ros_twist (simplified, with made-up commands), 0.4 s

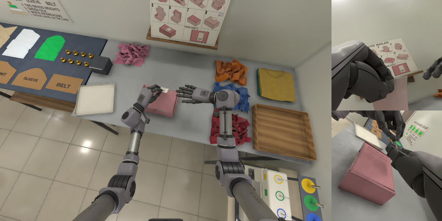R 544 -149 942, 12 27 -96, 39 87 29, 29, tips 56 104 74, 30 143 97, 5 153 102, -20 145 98, -44 122 85. L 585 31 1002, 59 -66 -46, -51 13 -85, 0, tips 15 -42 123, 21 -52 124, 5 -52 124, -12 -43 55, -28 -40 51. Base. Head 0 69. Camera 216 0 1654, 36 0 -93, 0 -100 0

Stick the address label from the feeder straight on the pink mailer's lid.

right_twist: {linear: {x: 0.000, y: 0.000, z: 0.000}, angular: {x: 0.00, y: 0.00, z: 0.00}}
right_gripper: {position: 0.029}
right_thumb: {thumb_x: 0.000, thumb_y: 0.000, thumb_z: 0.000}
right_index: {index_x: 0.000, index_y: 0.000, index_z: 0.000}
right_middle: {middle_x: 0.000, middle_y: 0.000, middle_z: 0.000}
right_ring: {ring_x: 0.000, ring_y: 0.000, ring_z: 0.000}
right_little: {little_x: 0.000, little_y: 0.000, little_z: 0.000}
left_twist: {linear: {x: -0.010, y: -0.002, z: -0.038}, angular: {x: 0.00, y: 0.00, z: 0.00}}
left_gripper: {position: 0.000}
left_thumb: {thumb_x: 0.000, thumb_y: 0.000, thumb_z: 0.000}
left_index: {index_x: 0.000, index_y: 0.000, index_z: 0.000}
left_middle: {middle_x: 0.000, middle_y: 0.000, middle_z: 0.000}
left_ring: {ring_x: 0.000, ring_y: 0.000, ring_z: 0.000}
left_little: {little_x: 0.000, little_y: 0.000, little_z: 0.000}
cmd_vel: {linear: {x: 0.000, y: 0.000}, angular: {z: 0.000}}
head: {pan: 0.00, tilt: 0.00}
